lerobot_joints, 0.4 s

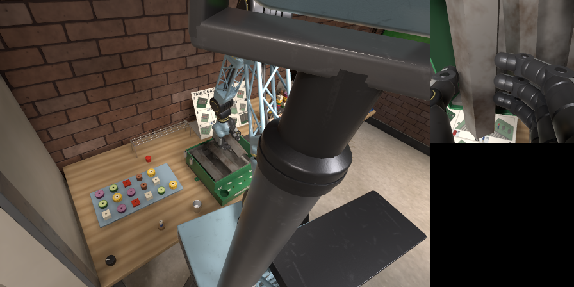R joints 13 35 0 120 -30 25 -79, 602 -179 149, 0 -21 -98, -5 98 -21, 49, tips 0 -74 180, 30 -1 168, 0 -1 168, -30 -2 168. Torso joints 594. Base. Camera -126 310 947, 63 -37 -68, -43 -90 9
{"j1.pos": 12.6, "j2.pos": 34.7, "j3.pos": 0.2, "j4.pos": 120.3, "j5.pos": -29.5, "j6.pos": 25.0, "j7.pos": -78.6, "grip.pos": 32, "thumb_x.pos": 0.0, "thumb_y.pos": -73.5, "thumb_z.pos": 180.2, "index_x.pos": 30.3, "index_y.pos": -1.2, "index_z.pos": 168.0, "middle_x.pos": 0.0, "middle_y.pos": -1.5, "middle_z.pos": 168.3, "ring_x.pos": -30.3, "ring_y.pos": -1.8, "ring_z.pos": 167.6, "t1.pos": 593.6, "forward.pos": 0.0, "left.pos": 0.0, "turn_left.pos": 0.0}

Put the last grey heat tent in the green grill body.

{"j1.pos": 18.4, "j2.pos": 35.6, "j3.pos": 0.3, "j4.pos": 121.5, "j5.pos": -34.1, "j6.pos": 20.5, "j7.pos": -86.7, "grip.pos": 22, "thumb_x.pos": 0.0, "thumb_y.pos": -49.6, "thumb_z.pos": 183.4, "index_x.pos": 30.3, "index_y.pos": -11.6, "index_z.pos": 161.8, "middle_x.pos": 0.0, "middle_y.pos": -11.7, "middle_z.pos": 162.0, "ring_x.pos": -30.3, "ring_y.pos": -11.9, "ring_z.pos": 161.4, "t1.pos": 593.7, "forward.pos": 0.0, "left.pos": 0.0, "turn_left.pos": 0.0}
